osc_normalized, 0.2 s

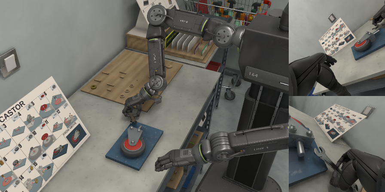R 362 -499 20, 25 -7 -96, 65 -73 22, 5, tips 14 25 90, 15 48 92, 5 37 57, -8 35 50, -18 34 46. L 588 -168 117, 12 -27 -96, -41 87 -29, 81, tips 13 10 103, 18 -89 104, 3 -90 105, -11 -90 102, -24 -88 86. Base. Camera 1202 116 938, -67 -43 -61, -54 84 0

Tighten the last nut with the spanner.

[-0.001, 0.001, 0.009, 0.000, 0.000, 0.000, 0.98, 0.003, 0.006, -0.002, 0.001, -0.009, 0.000, 0.000, 0.000, 0.000, 0.000, 0.000, 0.000, 0.000, 0.000, 0.000, 0.000, 0.000, 0.000, 0.000, 0.000, 0.000, -1.00, 0.000, 0.000, 0.000, 0.000, 0.000, 0.000, 0.000, 0.000, 0.000, 0.000, 0.000, 0.000, 0.000, 0.000, 0.000, 0.000, 0.000, 0.000]
